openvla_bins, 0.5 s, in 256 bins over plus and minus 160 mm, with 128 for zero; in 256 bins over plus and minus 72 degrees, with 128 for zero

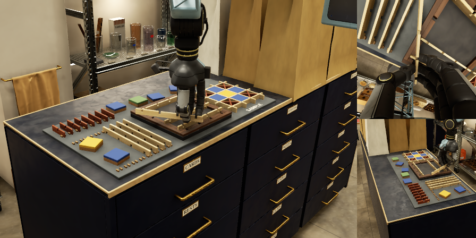R 26 -16 1196, 1 87 49, 26 -47 84, 0, tips 0 -12 175, 30 11 178, 0 11 178, -30 11 178. Base. Camera 574, 2 -91 -42

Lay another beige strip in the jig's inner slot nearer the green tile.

130 91 206 130 73 101 0 128 128 128 128 128 128 128 128 128 128 128 128 128 128 128
